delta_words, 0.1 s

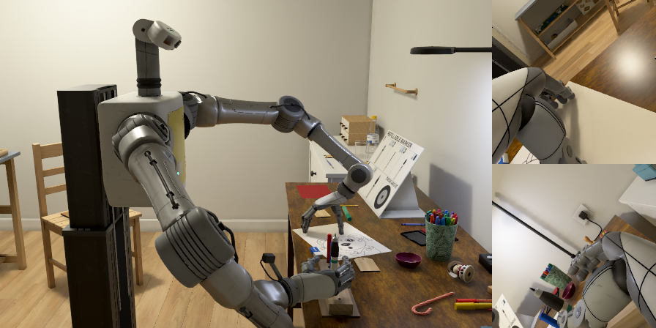R 202 511 1108, 37 -5 93, 93 0 -37, 54, tips 13 16 134, 25 86 135, 6 86 136, -11 86 131. L 263 608 1578, -2 100 0, 98 2 -18, 104, tips 9 8 133, 25 -112 135, 8 -115 135, -11 -113 131. Base. Camera 622, 0 23 97, 100 1 0

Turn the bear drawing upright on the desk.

R right 1 tipaway 0 open 1t500500500i500500501m500500500r500501500 L right 22 down 7 away 4 cw 8 close 14t501499500i500500500m499509502r500500500 B500500500
